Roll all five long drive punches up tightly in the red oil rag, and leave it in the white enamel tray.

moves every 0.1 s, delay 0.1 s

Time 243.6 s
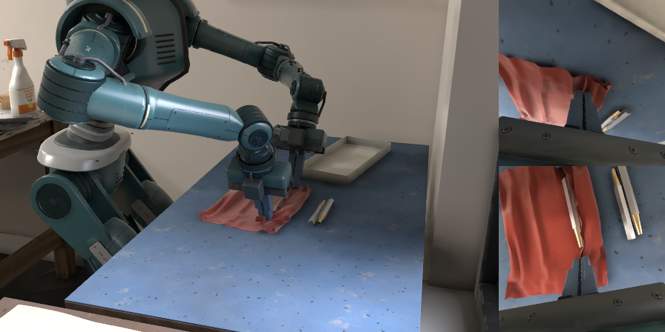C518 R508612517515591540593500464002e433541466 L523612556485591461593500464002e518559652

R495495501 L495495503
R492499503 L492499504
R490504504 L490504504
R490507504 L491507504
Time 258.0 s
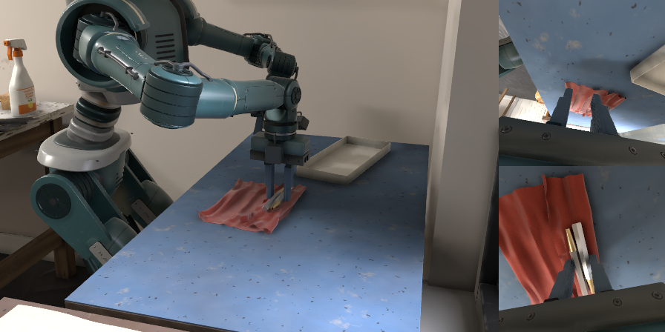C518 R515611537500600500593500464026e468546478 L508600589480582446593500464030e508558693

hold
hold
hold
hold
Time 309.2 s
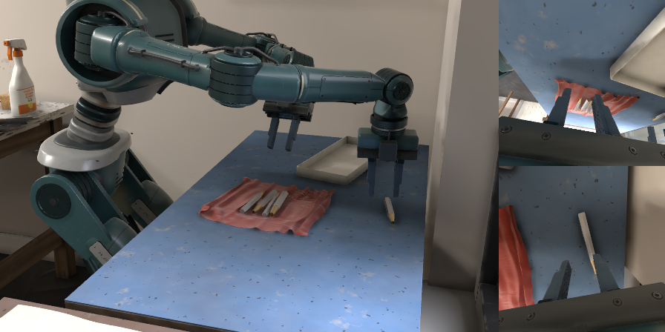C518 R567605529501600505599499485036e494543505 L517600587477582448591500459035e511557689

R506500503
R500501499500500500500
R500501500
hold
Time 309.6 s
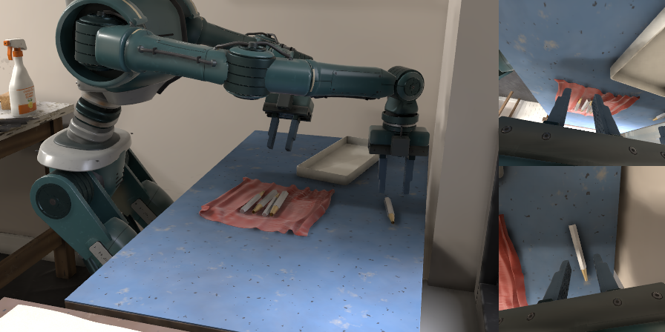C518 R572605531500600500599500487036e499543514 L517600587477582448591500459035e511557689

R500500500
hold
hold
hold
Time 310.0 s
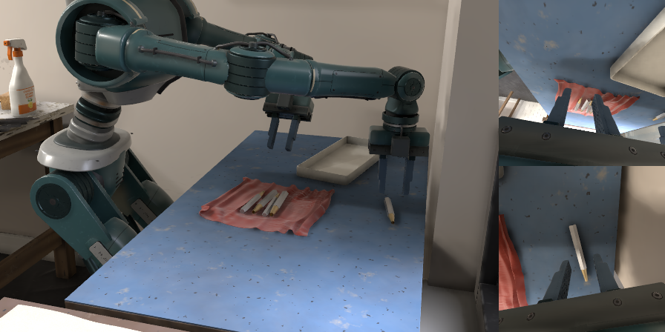C518 R572605531500600500599500487036e499543514 L517600587477582448591500459035e511557689

hold
R499500499
hold
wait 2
R498512500500500500494
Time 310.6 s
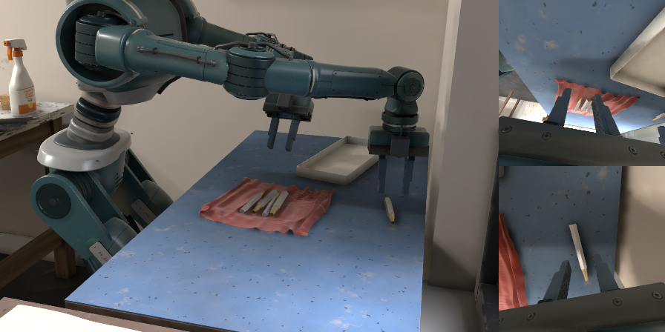C518 R571605531500600500599500487036e498543514 L517600587477582448591500459035e511557689

R497523500
R497526500
R499519500
R500511500
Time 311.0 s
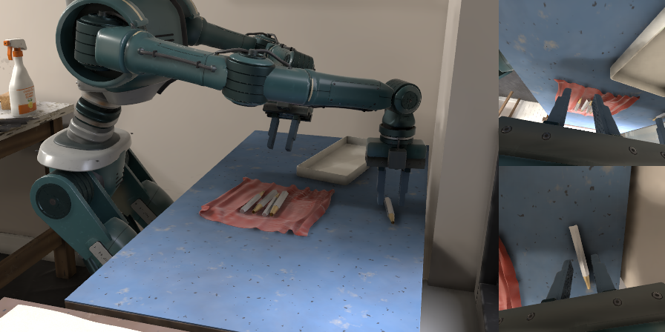C518 R570612531500600500599500487030e498546514 L517600587477582448591500459035e511557689

hold
hold
R500500500500500500470
hold
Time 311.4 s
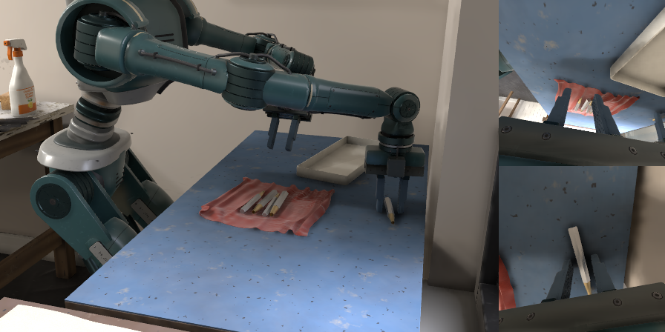C518 R571615531500600500599500487030e498548515 L517600587477582448591500459035e511557689

hold
hold
hold
hold
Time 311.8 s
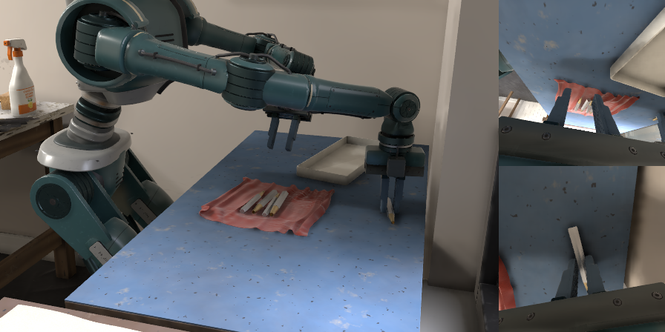C518 R571615531500600500599500487013e498548515 L517600587477582448591500459035e511557689

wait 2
R499487500
R497475501500501500500
R486474502500503500500
R472482503500504500500
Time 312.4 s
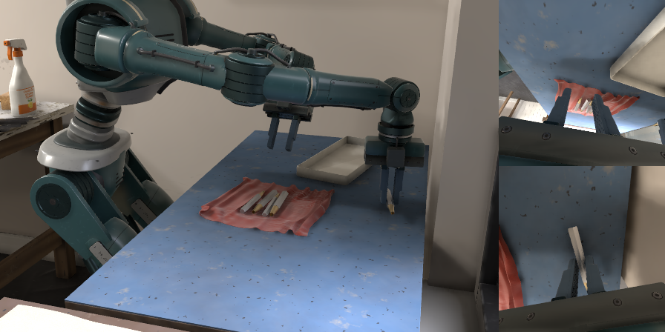C518 R570608531500600500599500486013e498545513 L517600587477582448591500459035e511557689

R457492504500506500500e475491456
R447498505501508500500
R440502506501509501500
R439503506501509501500
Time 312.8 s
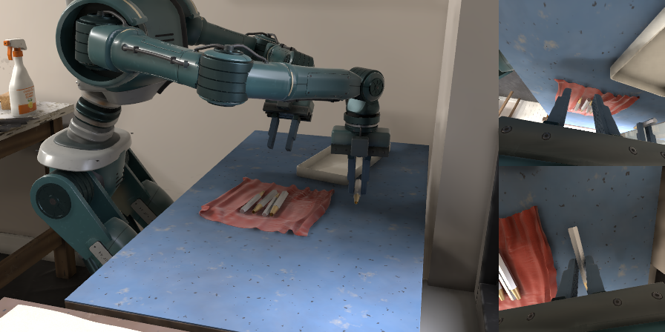C518 R551605533501600500597499477013e488542496 L517600587477582448591500459035e511557689

R438503507501509501500
R440503506500508501500
R454507505500506501500
R472511504500504501500
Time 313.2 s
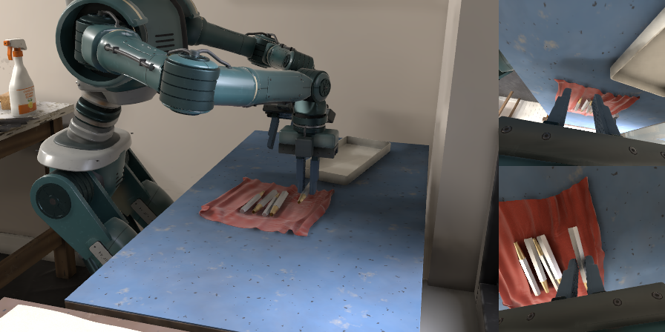C518 R526607535501600500594499466013e475542482 L517600587477582448591500459035e511557689

R486516502
R494518501500501500500
R498515500
R500508500
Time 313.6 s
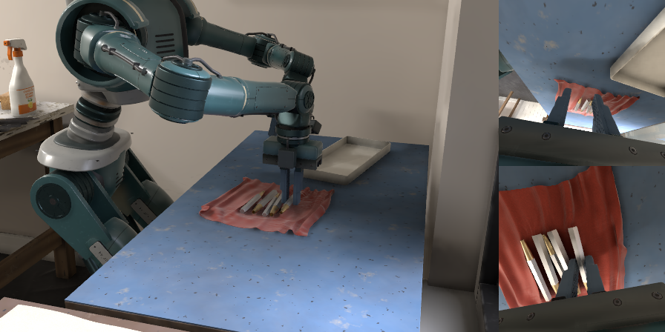C518 R521613536500600500593500463013e471545480 L517600587477582448591500459035e511557689

hold
R500501500
hold
hold
R500500500500500500510
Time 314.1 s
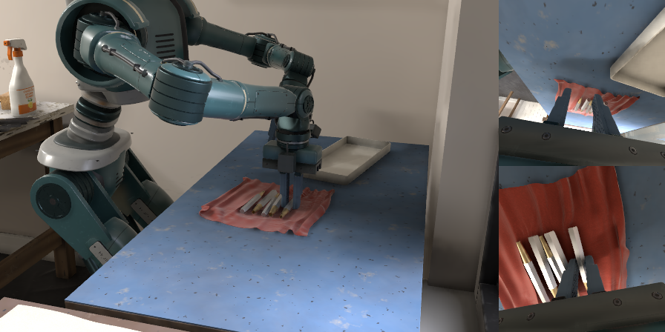C518 R521615535500600500593500463013e471546480 L517600587477582448591500459035e511557689

R500500500501500500504
R500499500501500500506
R500498500500500500500
R500497500
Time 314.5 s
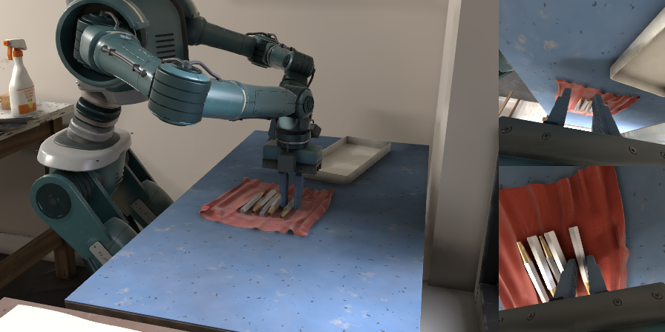C518 R521615535500600501593500463019e471546480 L517600587477582448591500459035e511557689

R500494500
R500490500500500500540
R499488501500500500540
R498488501500500500540
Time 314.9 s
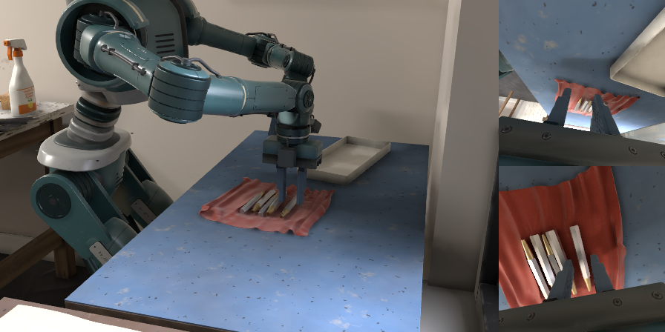C518 R521611536500600500593500463032e471545480 L517600587477582448591500459035e511557689

R495490501500501500540
R492493503500501500540
R490496504500501500540
R489497504500501500540
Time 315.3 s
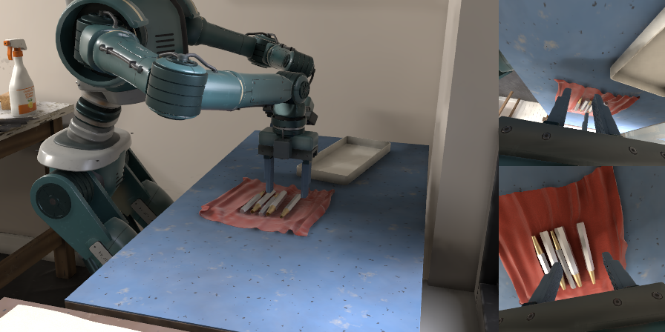C518 R518608536500600500593500462068e470543479 L517600587477582448591500459035e511557689

R488498504500502500533
R488498505
R489498505500501501500
R490498504e499497499
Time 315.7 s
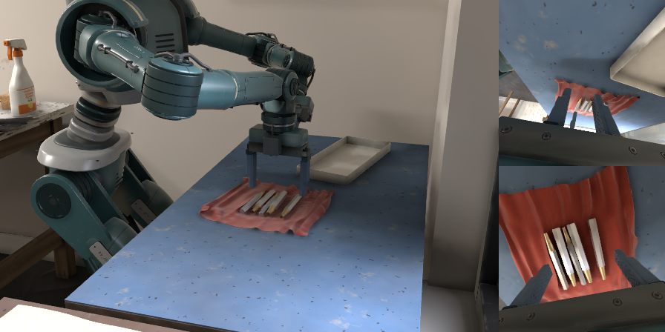C518 R513607538501600500592499460104e468543478 L517600587477582448591500459035e511557689

R494499502e499497499
Re499498499
R500500500
hold
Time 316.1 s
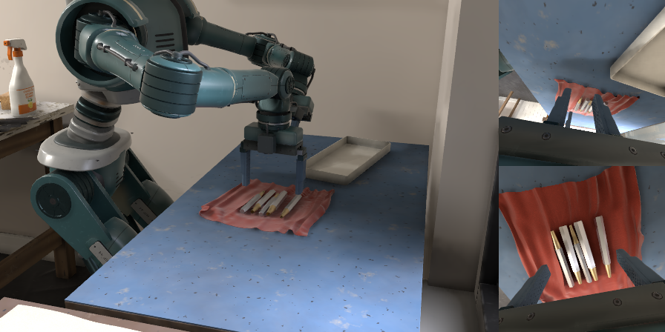C518 R511606539500600500592500460106e468542478 L517600587477582448591500459035e511557689

R500501500500500500497
R500509499
R500518497
R500520497500499500500
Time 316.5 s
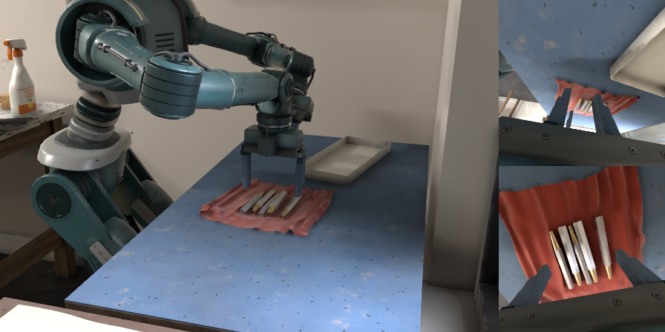C518 R511609539500600500592500460103e468542478 L517600587477582448591500459035e511557689

R500517499500499500493
R500510501
R500504501500500500492
hold
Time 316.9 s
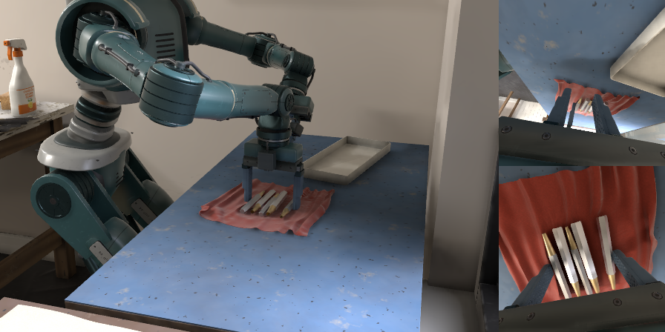C518 R511615538500600500592500461092e468545478 L517600587477582448591500459035e511557689

R500500499500500500492
R500500500
R500500500500500500494
hold
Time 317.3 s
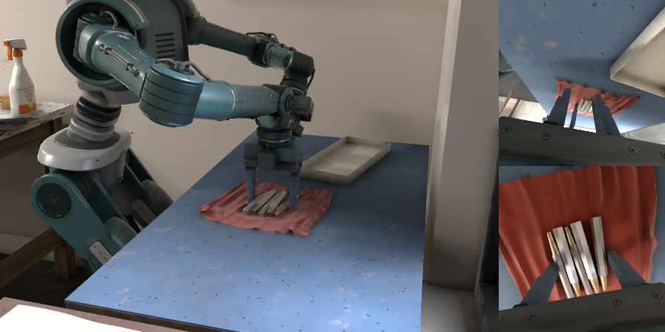C518 R511615538500600500592500461076e468545478 L517600587477582448591500459035e511557689

R500500499500500500496
R500500500
hold
hold
